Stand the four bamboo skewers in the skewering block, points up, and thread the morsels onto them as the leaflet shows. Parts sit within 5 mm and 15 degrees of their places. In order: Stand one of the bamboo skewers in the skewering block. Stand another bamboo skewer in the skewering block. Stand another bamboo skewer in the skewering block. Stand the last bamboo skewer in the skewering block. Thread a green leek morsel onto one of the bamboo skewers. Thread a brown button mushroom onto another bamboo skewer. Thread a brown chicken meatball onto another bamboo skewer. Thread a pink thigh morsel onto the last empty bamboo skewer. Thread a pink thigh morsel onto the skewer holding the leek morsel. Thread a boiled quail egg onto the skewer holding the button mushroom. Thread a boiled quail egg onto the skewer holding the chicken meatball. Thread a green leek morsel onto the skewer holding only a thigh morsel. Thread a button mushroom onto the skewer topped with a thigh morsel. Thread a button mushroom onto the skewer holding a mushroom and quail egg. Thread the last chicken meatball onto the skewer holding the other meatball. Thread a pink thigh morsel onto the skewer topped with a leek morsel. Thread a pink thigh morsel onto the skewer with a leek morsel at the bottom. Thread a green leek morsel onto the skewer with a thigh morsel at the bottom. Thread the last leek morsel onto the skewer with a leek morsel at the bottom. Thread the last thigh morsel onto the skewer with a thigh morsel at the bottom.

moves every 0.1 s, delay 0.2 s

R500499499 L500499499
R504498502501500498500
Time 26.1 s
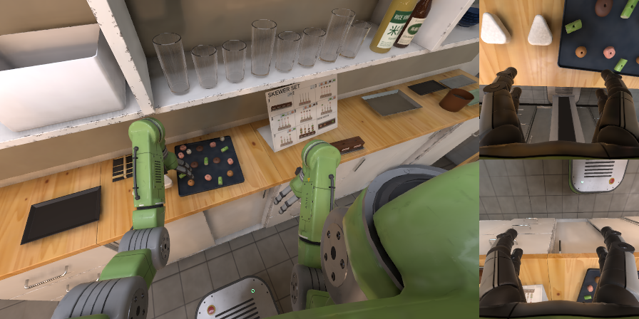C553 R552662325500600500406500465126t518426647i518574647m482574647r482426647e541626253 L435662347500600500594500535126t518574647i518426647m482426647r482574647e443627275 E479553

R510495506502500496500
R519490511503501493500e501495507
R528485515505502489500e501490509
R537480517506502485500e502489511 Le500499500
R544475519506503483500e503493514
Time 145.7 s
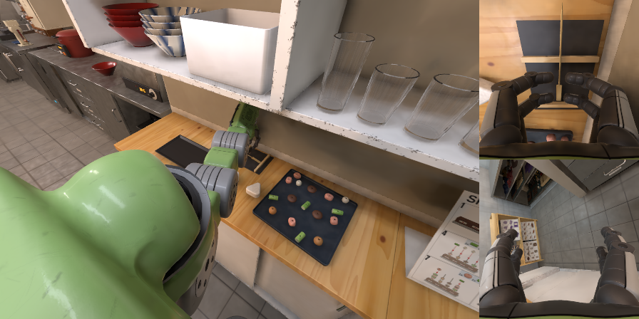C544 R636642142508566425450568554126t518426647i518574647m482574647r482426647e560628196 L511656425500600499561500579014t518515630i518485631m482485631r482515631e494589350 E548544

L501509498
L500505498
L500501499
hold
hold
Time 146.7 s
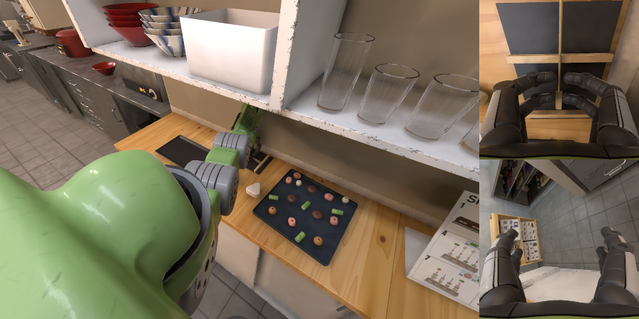C544 R636642142508566425450568554126t518426647i518574647m482574647r482426647e560628196 L513664424501600499562500578008t518512630i518488631m482488631r482512631e495589350 E548544

Lt500497500i500505500m500505500r500495500
Lt500496500i500505500m500505500r500495500
Lt500496500i500503500
Lt500500499i500502499m500503499r500498499
Lt500497497i500507495m500507495r500493495
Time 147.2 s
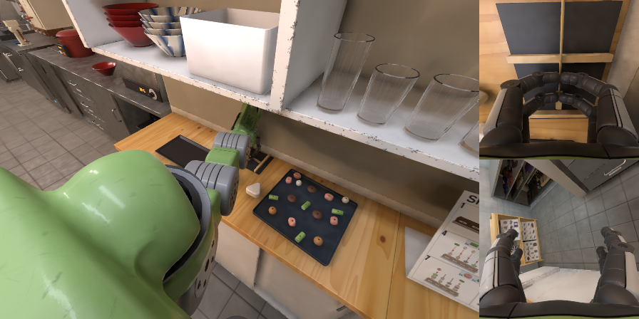C544 R636642142508566425450568554126t518426647i518574647m482574647r482426647e560628196 L513664424501600499562500578000t518507631i518494632m482494632r482506632e494589350 E548544

Lt500494495i500512492m500512491r500488492
Lt500491494i500514490m500515489r500485490
Li500514491m500515491
hold
hold
Lm500514491
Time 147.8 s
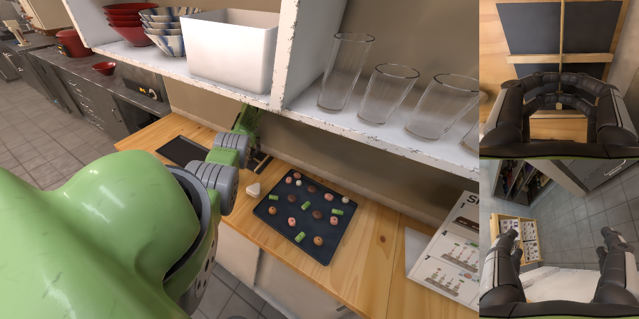C544 R636642142508566425450568554126t518426647i518574647m482574647r482426647e560628196 L513664424501600499562500578000t518508630i518494631m482495630r482505630e495589350 E548544

hold
L499497498
L500494498
L500494498
L500495498t500492495
L499496498
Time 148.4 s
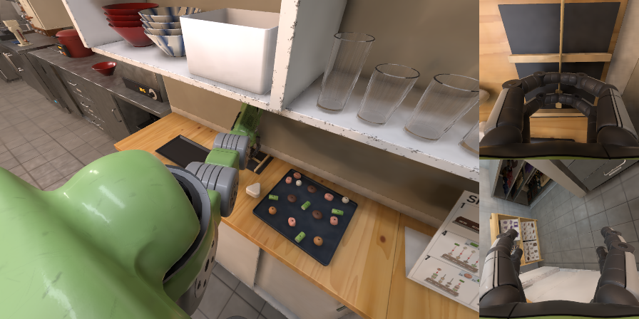C544 R636642142508566425450568554126t518426647i518574647m482574647r482426647e560628196 L513663424501600499562500578000t518507630i518496630m482495631r482505630e494590350 E548544

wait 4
Lt500494496i500509494m500511493r500490493
Lt500498498i500504496m500506495r500495496
Lt500505500i500495500m500496499r500504499
Lt500510501i500488501m500489500r500511500
Lm500489501r500511501
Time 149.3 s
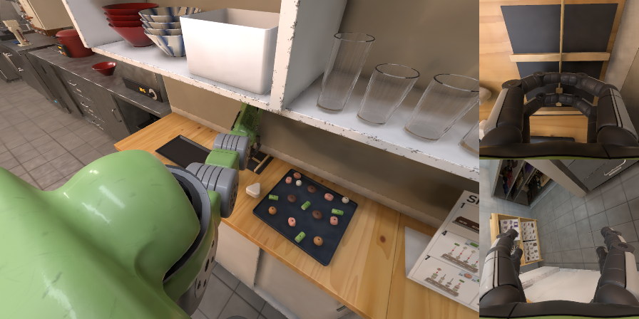C544 R636642142508566425450568554126t518426647i518574647m482574647r482426647e560628196 L513662424501600499562500578000t518507630i518495629m482494630r482506630e494590350 E548544

Lm500492501r500508501
Lt500501500
hold
Lm500501500r500499500
L500499497502500503500m500501500
L501499497505501506500t500499500i500501500
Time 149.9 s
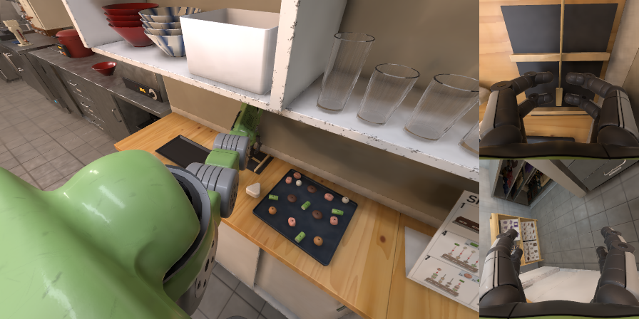C544 R636642142508566425450568554126t518426647i518574647m482574647r482426647e560628196 L513662424501600499562500578016t518516631i518484631m482484631r482517630e494590350 E548544

L502501496506501507500m500501500r500499500
L502502497505500506500
L501505498
L499505499501500502500
L498504499
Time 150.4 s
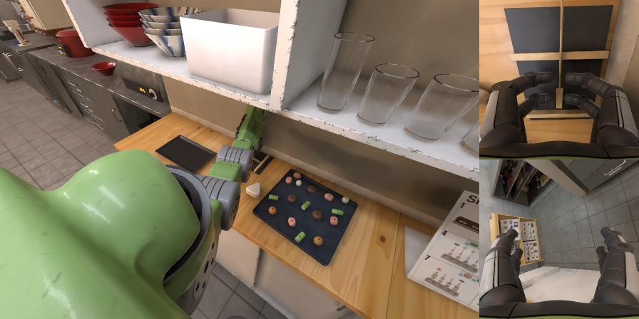C544 R636642142508566425450568554126t518426647i518574647m482574647r482426647e560628196 L513663424492600506563500578015t518515630i518485631m482485631r482515630e497599345 E548544

L499504499500500500500
hold
hold
hold
Lt500496500i500505500m500505500r500495500
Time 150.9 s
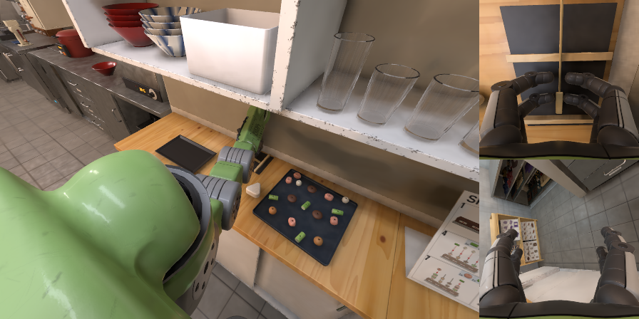C544 R636642142508566425450568554126t518426647i518574647m482574647r482426647e560628196 L513665424491599507563500578014t518515630i518485631m482485631r482515630e497599345 E548544

hold
Lt500496500i500505500m500505500r500495500
Lt500496500i500505500r500498500
Li500505500m500500499r500500499
Lt500496500i500505500m500500499r500500499
Lt500496500i500504500
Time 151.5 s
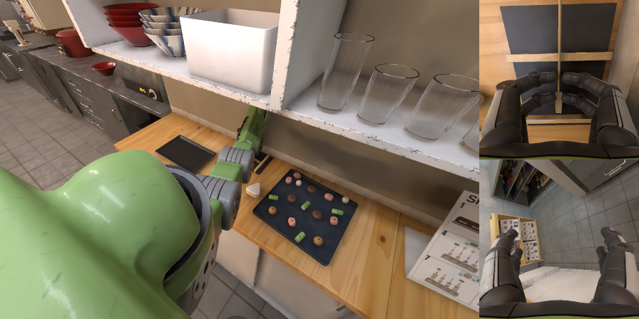C544 R636642142508566425450568554126t518426647i518574647m482574647r482426647e560628196 L513665424491599507563500578004t518510630i518490631m482488631r482512631e497599345 E548544

Lt500496500i500500499
Lt500500499i500503498m500503499r500497499
L499500498t500499498i500506496m500506498r500495498
Lt500498497i500508496m500506497r500494497
Lt500497498m500507497r500493497
